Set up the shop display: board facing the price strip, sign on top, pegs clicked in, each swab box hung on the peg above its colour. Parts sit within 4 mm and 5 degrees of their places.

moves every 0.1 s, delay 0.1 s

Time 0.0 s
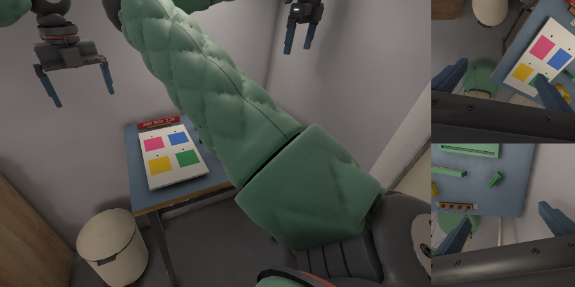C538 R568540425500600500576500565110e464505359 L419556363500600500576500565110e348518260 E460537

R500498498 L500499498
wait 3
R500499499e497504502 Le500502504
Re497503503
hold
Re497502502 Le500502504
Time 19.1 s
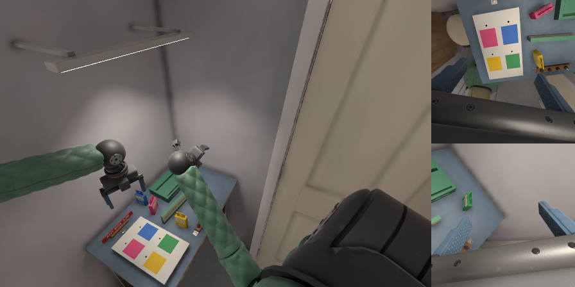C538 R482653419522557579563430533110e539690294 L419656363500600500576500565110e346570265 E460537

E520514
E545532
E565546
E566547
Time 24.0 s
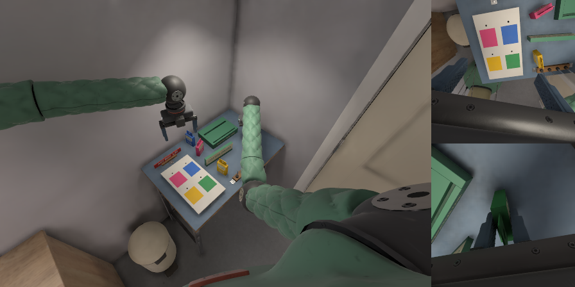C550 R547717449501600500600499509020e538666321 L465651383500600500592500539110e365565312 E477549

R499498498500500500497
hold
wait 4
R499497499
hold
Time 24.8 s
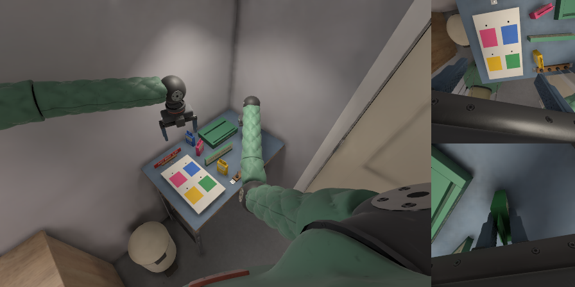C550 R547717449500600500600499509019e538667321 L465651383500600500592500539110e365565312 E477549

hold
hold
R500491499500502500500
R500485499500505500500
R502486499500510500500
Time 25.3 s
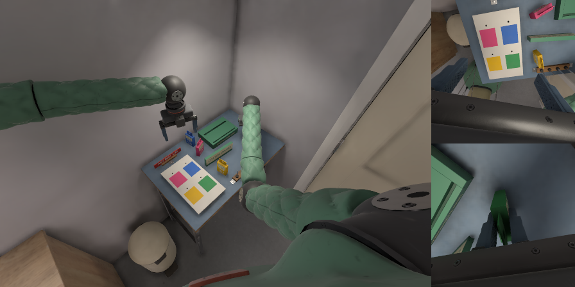C550 R547716449500600500600500508019e537666321 L465651383500600500592500539110e365565312 E477549

R503490500500515500500
R505492501500517500500
R506493501500518500500
R507495501500518500500
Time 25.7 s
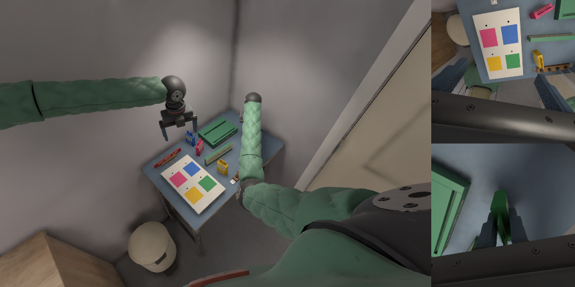C550 R548712449500600500599500488019e534665323 L465651383500600500592500539110e365565312 E477549

R507495501500518500500
R508495501500518500500
R508495501501518500500
R509496501501518499500
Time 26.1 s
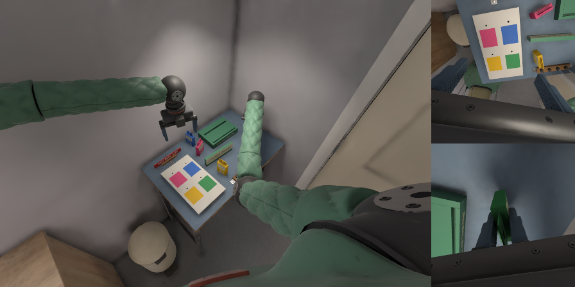C550 R552711450500600500592500462019e531663325 L465651383500600500592500539110e365565312 E477549

R508497501500518499500
R508498501500518500500
R508498501500517500500
R509498501500518500500
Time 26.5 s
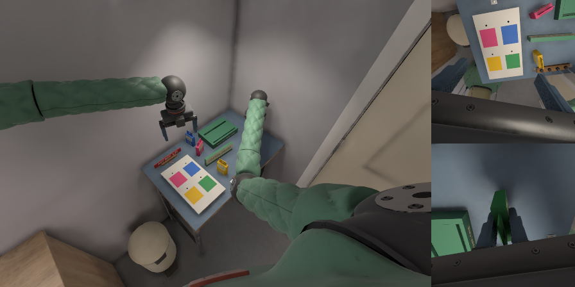C550 R555711451500600500579500438019e529661326 L465651383500600500592500539110e365565312 E477549

R508498501500518500500
R508499500500517500500
R508499500500518499500
R507499500500518499500
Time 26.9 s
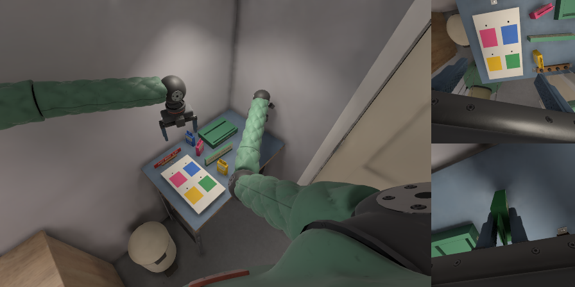C550 R559711452500600500559500420019e527659329 L465651383500600500592500539110e365565312 E477549

R507500500501518500500
R506502499501517500500
R504503498500516500500
R502503499500513500500
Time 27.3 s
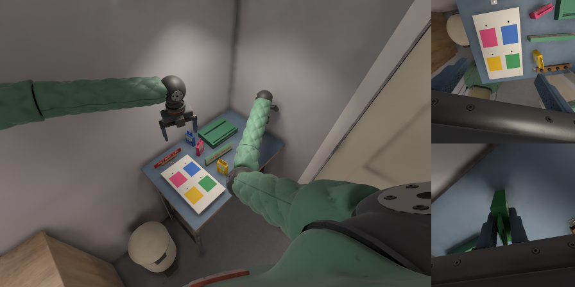C550 R562712453500600500536500407019e526658330 L465651383500600500592500539110e365565312 E477549

R500501499500509500500
R500499499
R500498499
hold
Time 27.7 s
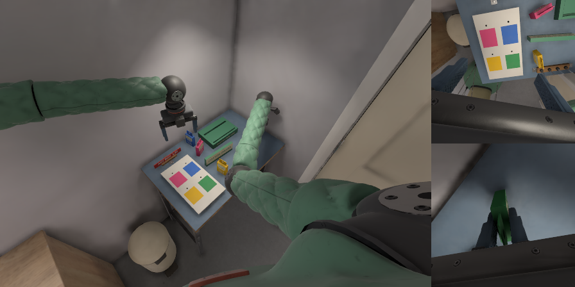C550 R563714453500600500523500403019e524657331 L465651383500600500592500539110e365565312 E477549

hold
R499502498
R499506498
R499506499
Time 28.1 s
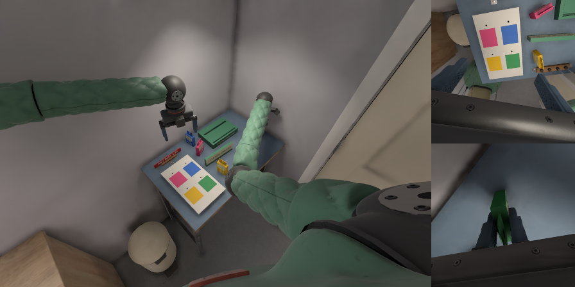C550 R563715453500600500523500403019e525657331 L465651383500600500592500539110e365565312 E477549

R499504499
hold
hold
hold
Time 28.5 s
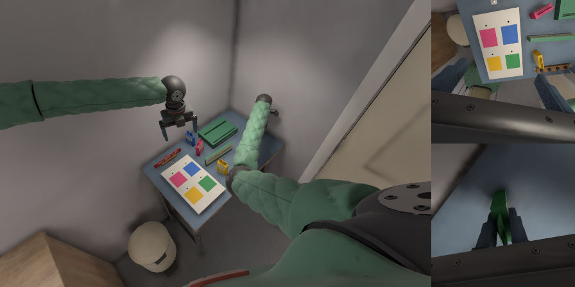C550 R563717453500600500523500403019e525657331 L465651383500600500592500539110e365565312 E477549

R500498499500501500507 L496505500502504499460
L493510502503507497460
Re514501504 L493508501502505498460
Re528508500 L497502500501502499460
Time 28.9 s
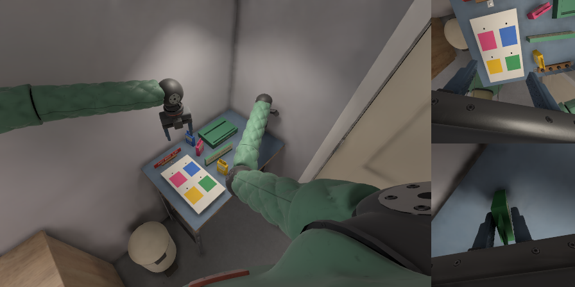C550 R563717453500600500522500402026e525657331 L463654384502600502594497534071e363566310 E477549

R501498498e537510498 L500499499500500500460
Re539508499 L501498499500500500468
Re538505500
Re539503501
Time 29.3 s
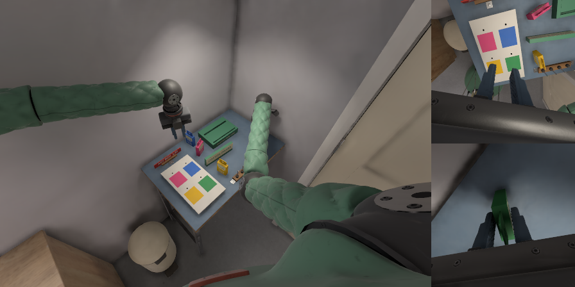C550 R563717453501600500522499402026e537662328 L463654384502600502594497533024e363567310 E477549

Re539501503
Re539499504
Re538497505
Re537494507
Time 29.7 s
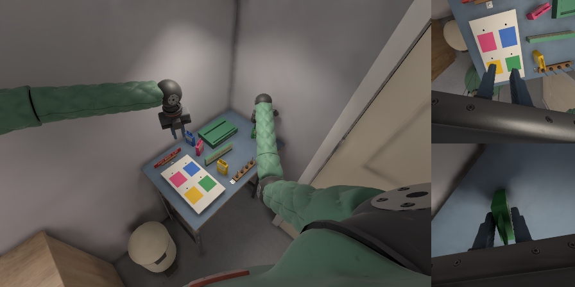C550 R563717453501600500522499402026e554665326 L463654384503600502594497533024e363567310 E477549

Re538492508
Re537490509
Re535488510
Re533486511
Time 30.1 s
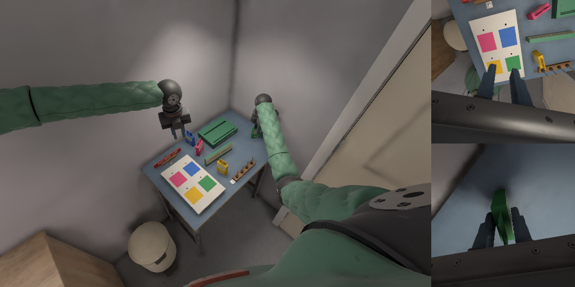C550 R562717453501600500522499402026e570664325 L463654384503600502594497533024e362567310 E477549

R500498499e532484512
Re531482514
Re529480515
R500497499e527479515
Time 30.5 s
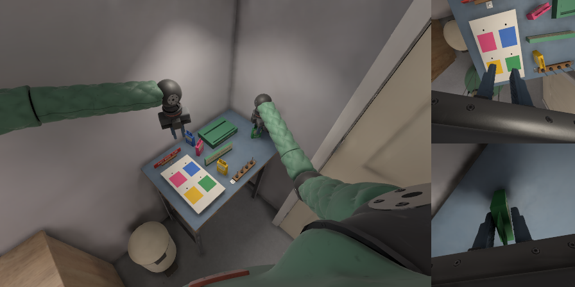C550 R562717453501600500522499402026e586660327 L463654384503600502594497533024e362567310 E477549

Re524478516
R500488499e517482514 L495507501502504499500
R500475499e507488511 L488519505505511497500
R499467499501500500500 L482527507506515495500
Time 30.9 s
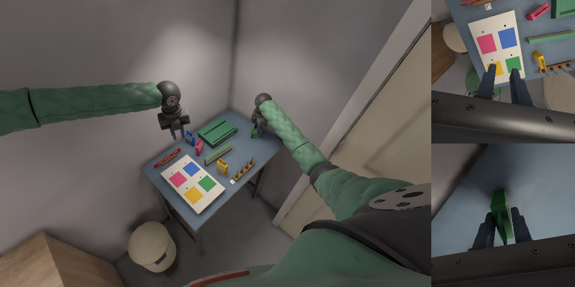C550 R562714453501600500522500402026e599653331 L461657385504600504596495528024e361568309 E477549

R498464498502500500500 L481527509507515495500
R499465495504500500500 L481529509508516495500e493520490
R500468491505500500500 L482528509508516496500e494520490
R502471482505500500500 L484527509509515497500e495522490
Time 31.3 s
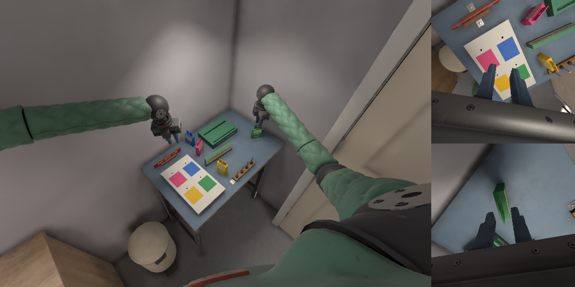C550 R562700452501600504522504403026e605651330 L454670389513598512599486504024e356575303 E477549

R503471472506500500500 L483529508509515497500e496523490
R504475462508500500500 L483528508509515497500e496523489
R505478454509500500500 L482528509510515497500e498522491
R505483450509500500500 L482529508510515498500
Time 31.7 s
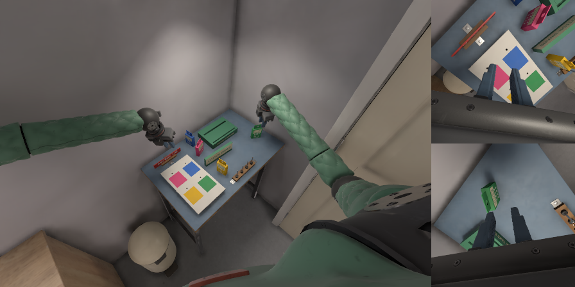C550 R564689439501599515522514404026e615653319 L446682394521595521596483479024e352583297 E477549

R506487448509500499500 L481528509510515498500
R507490449509500499500 L483528509510515498500
R508491448509500500500e526502454 L483529509511514498500
R509491448508500500500 L483529509511514499500
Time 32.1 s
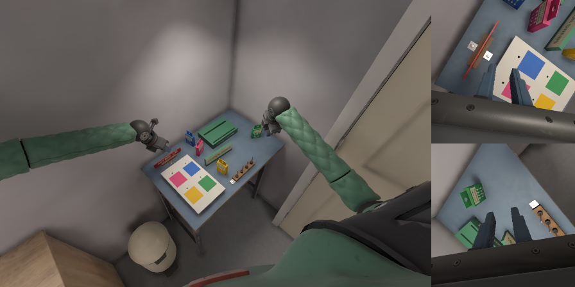C550 R567684418502596529522528407026e629656299 L439695399530591529588485456024e350592293 E477549

R510490448508500499500e515506448 L483529509512514500500e505521495
R510489449508500499500 L484527508512513500500e507521496
R510489449506500500500 L486526506511512500500e508523496
R512488450504500500500 L489521505509510500500e508521496
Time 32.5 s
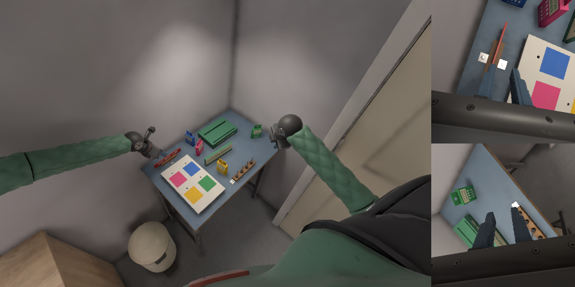C550 R571680396502591540523539411026e639657275 L431709403537585537577494437024e350600289 E477549

R512487452 L493515503507507500500e508518498
R510487461 L497508501504504500500
R508489473
R504493485
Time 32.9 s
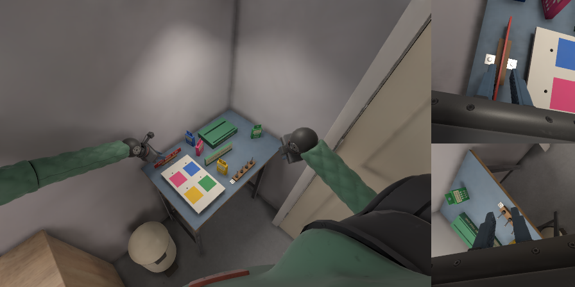C550 R576675378502590543523541412026e646653256 L429715405541582540571500429024e351606288 E477549

R501497494
hold
hold
hold
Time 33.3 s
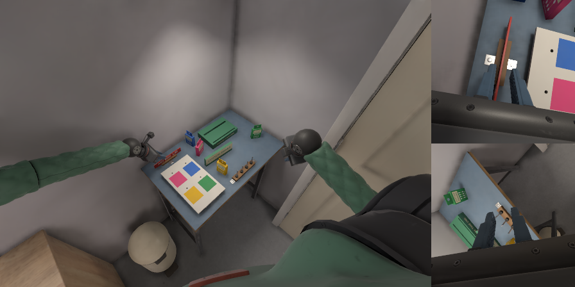C550 R577674376502591542523541412026e647652252 L429715405540582540571500430024e351606288 E477549

hold
hold
L500496497
L500496497
hold
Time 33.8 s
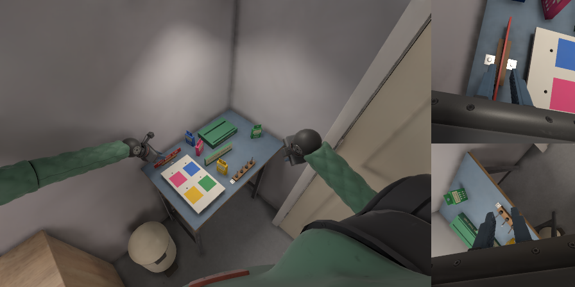C550 R577674376502591542523541412026e647652252 L429714405540582540571500430024e351606287 E477549

L500498498
hold
hold
L500503499501500500500
L499510501
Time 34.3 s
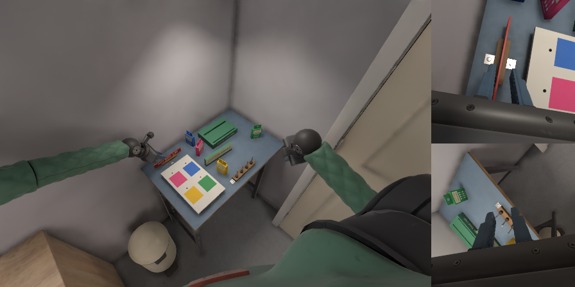C550 R577674376502591542523541412026e647652252 L429714404540582541571500430024e351606287 E477549

L499515501501500501500
L499515500
L500513498
L500511498
